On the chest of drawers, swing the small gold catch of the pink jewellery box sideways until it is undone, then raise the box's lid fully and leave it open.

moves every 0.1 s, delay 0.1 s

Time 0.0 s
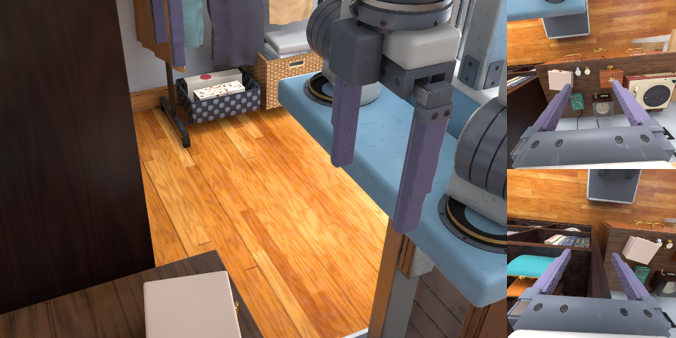C537 R467590442500600500541500409080e534512468 L522572338500600500541500409080e576512387

hold
R503505495503500501500
R508512487507501502500
R514523476512501505500
R519532465516501509500
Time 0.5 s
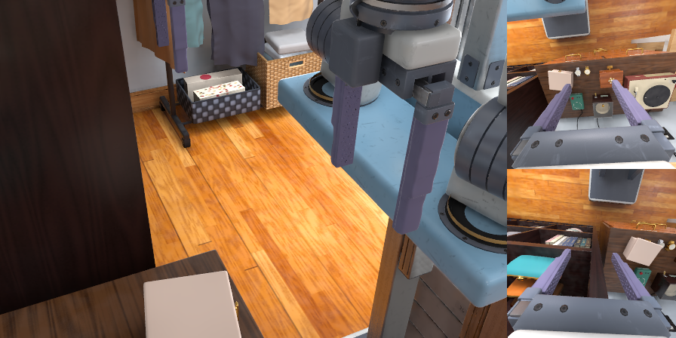C537 R470594438497600508540508409080e534512468 L522572338500600500541500409080e576512387

R522539458517500513500
R523541453516499517480
R524542451512498520500
R524542449508497522461
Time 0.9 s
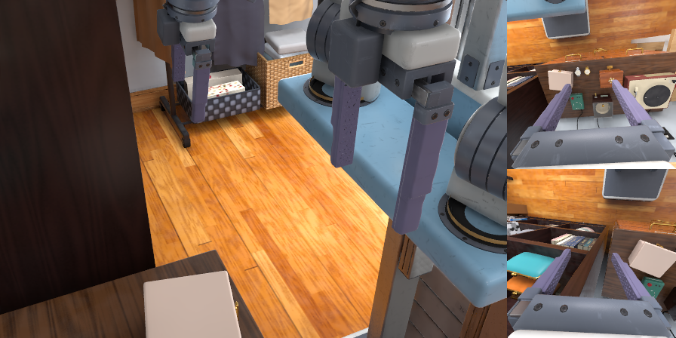C537 R476605426483595524537529412060e529512461 L522572338500600500541500409080e576512387

R524543448503497523500
R524543447498497523481
R524543446493497522500
R525543445489497520485
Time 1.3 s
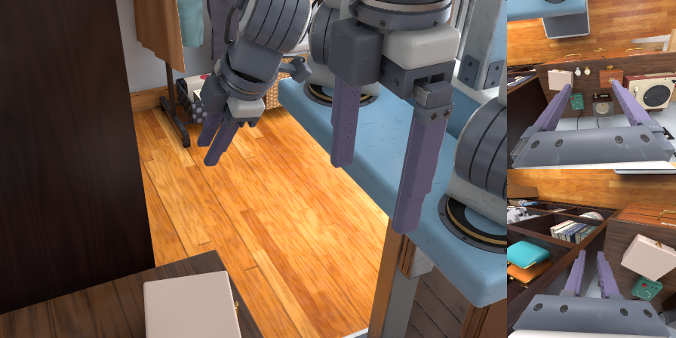C537 R483618409459588525532539414022e528515446 L522572338500600500541500409080e576512387

R526543444485498517500
R527544443482500514495
R528544443479501510500
R528544443476503507500
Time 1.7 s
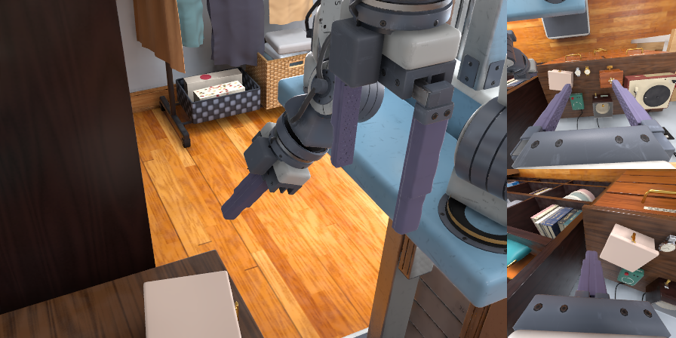C537 R491632392443582511526530408000e532521430 L522572338500600500541500409080e576512387

R527541447476504503500
R524537453477505500500
R520529463482504499500
R514521473486503498500
